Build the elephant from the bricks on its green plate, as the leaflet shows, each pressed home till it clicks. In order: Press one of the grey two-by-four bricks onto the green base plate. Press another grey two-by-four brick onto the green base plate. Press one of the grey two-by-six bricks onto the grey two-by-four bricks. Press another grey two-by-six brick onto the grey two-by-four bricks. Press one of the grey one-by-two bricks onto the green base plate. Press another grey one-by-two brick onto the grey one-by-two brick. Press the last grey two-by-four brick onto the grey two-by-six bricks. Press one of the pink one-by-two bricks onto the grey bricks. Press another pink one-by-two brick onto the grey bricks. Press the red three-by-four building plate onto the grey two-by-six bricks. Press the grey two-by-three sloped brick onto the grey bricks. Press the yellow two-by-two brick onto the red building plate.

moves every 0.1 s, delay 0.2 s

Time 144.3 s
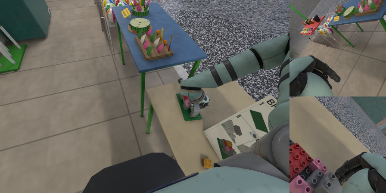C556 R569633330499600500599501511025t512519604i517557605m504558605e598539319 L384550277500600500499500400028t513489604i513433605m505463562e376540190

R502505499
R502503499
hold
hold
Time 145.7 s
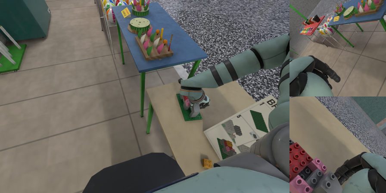C556 R569633330499600499599501512032t512516605i517560605m504560605e598538318 L384550277500600500499500400028t513489604i513433605m505463562e376540190

R500460498501500499500
R500465498t500501500
R501474499
R501486500
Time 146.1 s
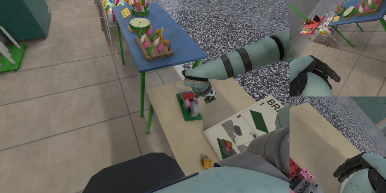C556 R569618330499600500599501512044t512510605i517567605m504567605e601529313 L384550277500600500499500400028t513489604i513433605m505463562e375540190

R500495500
hold
hold
B499500500
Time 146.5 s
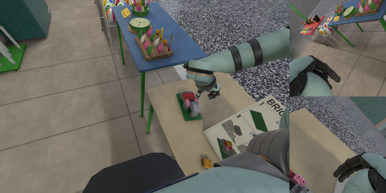C556 R569611330500600500599500512043t512511605i517567605m504567605e603525311 L384550277500600500499500400028t513489604i513433605m505463562e375540190

B492500500
B480499500
B467499499
B455499499
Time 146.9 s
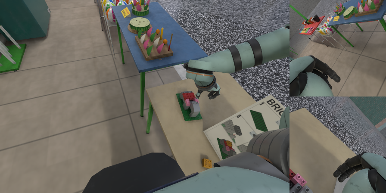C556 R569611329500600500599500512043t512511605i517567605m504567605e603525309 L384550277500600500499500400028t513489604i513433605m505463562e376540188

B446499499
B441499499
B441499499
B444498499
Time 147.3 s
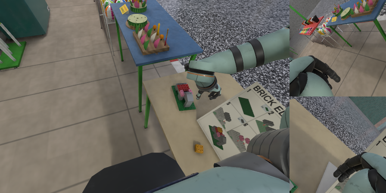C556 R569611328500600500599500512043t512511605i517567605m504567605e604525309 L385550276500600500499500400028t513489604i513433605m505463562e376541188

B450498499
B460499499
B472500500
B486500500
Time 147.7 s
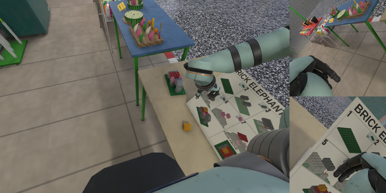C556 R569611330500600501599500512043t512511605i517567605m504567605e603525310 L384550278500600500499500400028t513489604i513433605m505463562e375540190

hold
hold
hold
hold
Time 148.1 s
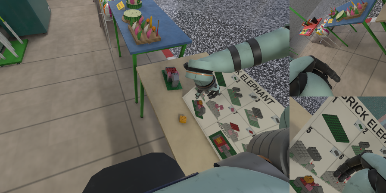C556 R569611331500600501599500512043t512511605i517567605m504567605e602525313 L384550278500600501499501400028t513489604i513433605m505463562e375540192

hold
hold
hold
hold
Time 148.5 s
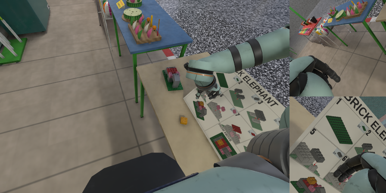C556 R569611330500600500599500512043t512511605i517567605m504567605e603525311 L384550277500600500499500400028t513489604i513433605m505463562e375540190

hold
R492513492500507500500t500499500i501501500m500501500
R482527482500514500500t500497500i501503500m500503500
R477538478500517500500
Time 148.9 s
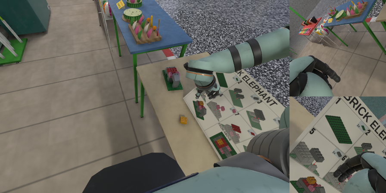C556 R568612329500600500599500510043t512511605i517567605m504567605e601527313 L384550277500600500499500400028t513489604i513433605m505463562e375540190

R477544479500518500500
R481540483500515501500
R487530487500511501500
R494516492
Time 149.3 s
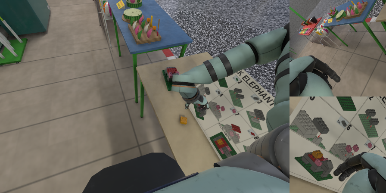C556 R560627322501600500599499487048t512509605i518570605m503570605e592539322 L384550277500600500499500400028t513489604i513433605m505463562e376540190

R499504496500501501500
hold
hold
R501514499
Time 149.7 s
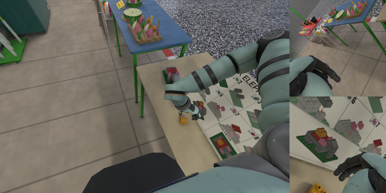C556 R556636318500600500597500478049t512509605i518570605m503570605e588548324 L384550277500600500499500400028t513489604i513433605m505463562e376540190

R500528499t500503500i500497500m500497500
R500527499t500508500i500491500m500492500
R501518499500500501500t500505500i500495500m500495500
R501509499t500504500i500495500m500495500
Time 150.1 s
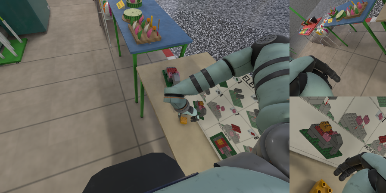C556 R556644318500600500597500478046t512510605i518569605m503569605e586555325 L384550277500600500499500400028t513489604i513433605m505463562e376540190

Rt500504500i500495500m500495500
Rt500504500m500495500
Rt500504500i500495500m500495500
Rt500505500i500495500m500495500
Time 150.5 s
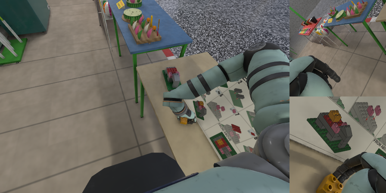C556 R556648318500600500597500477035t512515605i518562605m504563605e586556325 L384550277500600500499500400028t513489604i513433605m505463562e376540190

Rt500500499i500499500m500495500
Rt501507498i499496499m500499499
Rt502518495i499490497m500496498
Rt503528492i499485495m500493497
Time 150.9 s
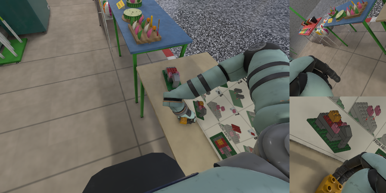C556 R556648318500600500597500478029t512516605i518558606m504558606e586556325 L384550277500600500499500400028t513489604i513433605m505463562e376540190

R501497502500499500500t502528491i499483494m500492497
R500487514500491500500m500491497
R498476528500481500500i500482494
R497470540500473500500
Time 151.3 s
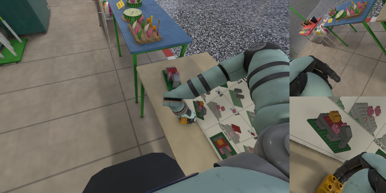C556 R556647319500600500598500480026t513519604i517558605m503558605e585554325 L384550277500600500499500400028t513489604i513433605m505463562e375540190

R496469547500468500500
R496470550501466500500
R497471551501466500500
R497472550501466500500
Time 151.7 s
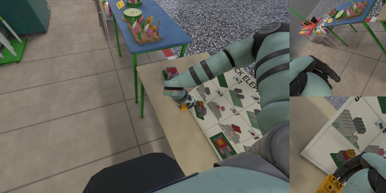C556 R554636335499600499599501516026t512519604i518557605m503558605e584542326 L384550277500600500499500400028t513489604i513433605m505463562e376540190

R497473550501465500500
R497479550501465500500
R497486551501466501500
R497493551501466501500
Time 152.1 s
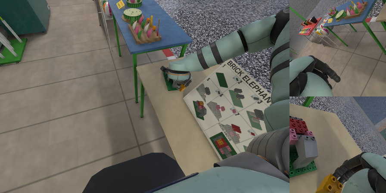C556 R553623361500600499573500569026t512519604i518557605m503558605e588530322 L384550277500600500499500400028t513489604i513433605m505463562e376540190

R497499550501466501500
R497502550501466501500
R497506549500466501500
R497516543501470501500
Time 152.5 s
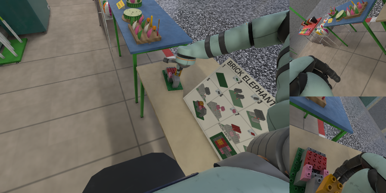C556 R551621383501600499529501596026t512519604i518557605m503558605e589533322 L384550277500600500499500400028t513489604i513433605m505463562e375540190

R498524534502477502500
R499522518501487502500
R500514505501496501500
R501507499
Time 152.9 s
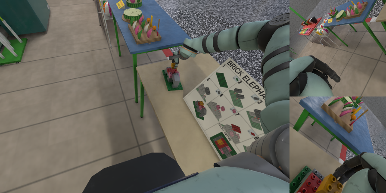C556 R550628399501600499492502600026t512519604i518557605m503558605e584540325 L384550277500600500499500400028t513489604i513433605m505463562e375540189

hold
R500499499
hold
hold
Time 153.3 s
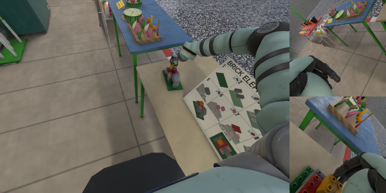C556 R550632401500600499488501599026t512519604i518557605m503558605e583544326 L384550277500600500499500400028t513489604i513433605m505463562e376540190

R500501500502501501500
R499504500503502501500
R500504499
R501503499
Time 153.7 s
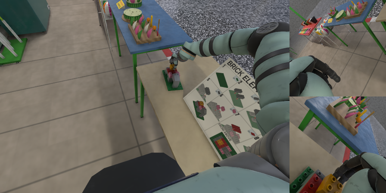C556 R549633401499600501489499599026t512519604i518557605m503558605e583545326 L384550277500600500499500400028t513489604i513433605m505463562e376540189

R501502499
R501500500
R500499499
R499500498
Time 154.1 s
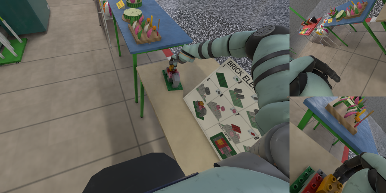C556 R549634401499600502490498599026t512519604i518557605m503558605e583546326 L384550277500600500499500400028t513489604i513433605m505463562e376540190

R500500498
R502500497
R502500498
R501501500t504526491m501490496
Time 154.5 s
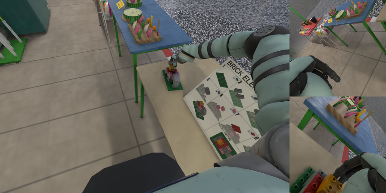C556 R549634401499600502490498599026t512520604i518557605m503558605e583546326 L384550277500600500499500400028t513489604i513433605m505463562e375540190

R501503500
R501507500
R500508500
R500508499
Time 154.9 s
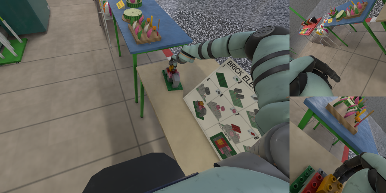C556 R549635401499600502490498599026t512519604i518557605m504558605e583547327 L384550277500600500499500400028t513489604i513433605m505463562e376540190

hold
hold
R501505500
R501503500m500491498
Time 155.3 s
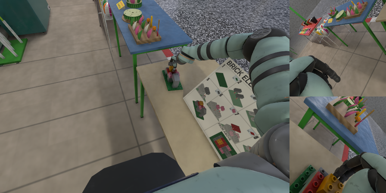C556 R549636402499600502490498599026t512519604i518557605m504558604e582548327 L384550278500600500499500400028t513489604i513433605m505463562e376540191

hold
R501503499
hold
hold
R500501499t501514497i499491498m500495499
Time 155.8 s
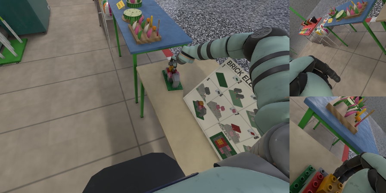C556 R549636401499600502490498599026t512519604i518557605m504558605e583548327 L384550277500600500499500400028t513489604i513433605m505463562e376540190

R500499499t500501500i500500501m500499500
Rt500499500i500501500m500501500
Rt500499500i500501500m500502500
Rt500499500i500502500m500502500
R501497499t500498500i500503500m500503500
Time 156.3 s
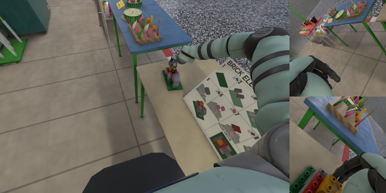C556 R549635401499600502490498599029t512517604i518558606m504559605e583547326 L384550277500600500499500400028t513489604i513433605m505463562e375540190

R501487499t501492500i500509500m500508500
R500475498t501498500i500503500m500502500
R498463490499500500500t501495500i500506500m500506500
R496454481t500492500i500509500m500509500
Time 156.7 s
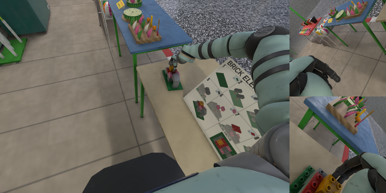C556 R549632401499600502490498599039t512513604i518564606m504565605e584543325 L384550277500600500499500400028t513489604i513433605m505463562e376540189

R495450477499500499500t500486500i499515500m500515500
R495453478498500499500t500483500i499518500m500517500
R497471486t500484499i499514499m500517500e506479491
Ri500510498e498492499
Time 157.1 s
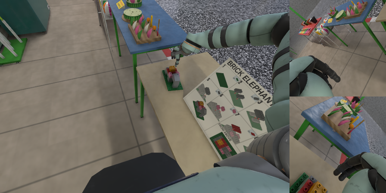C556 R548615395500600502490498599055t512506605i518573606m504573606e590532321 L384550277500600500499500400028t513489604i513433605m505463562e375540189

R500498499
hold
R501499499
hold
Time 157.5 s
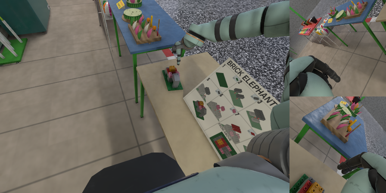C556 R547608391500600500490500600081t512490603i518587605m504590606e591526319 L384550277500600500499500400028t513489604i513433605m505463562e376540190

hold
hold
hold
hold
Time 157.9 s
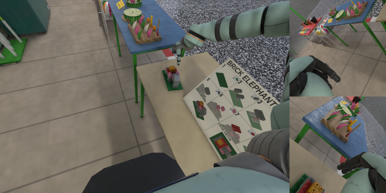C556 R547608391500600500490500599081t512490603i518587605m504590606e591526319 L384550277500600500499500400028t513489604i513433605m505463562e375540190

hold
hold
hold
hold
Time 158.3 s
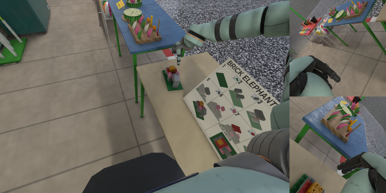C556 R547608391500600500490500599081t512490603i518587605m504590606e591526319 L384550277500600500499500400028t513489604i513433605m505463562e375540189

hold
hold
hold
hold
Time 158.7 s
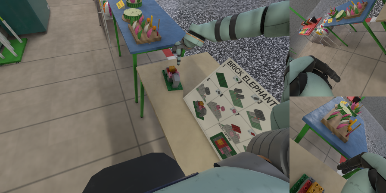C556 R547608391500600500490500599081t512490603i518587605m504590606e591526319 L384550277500600500499500400028t513489604i513433605m505463562e375540190

done
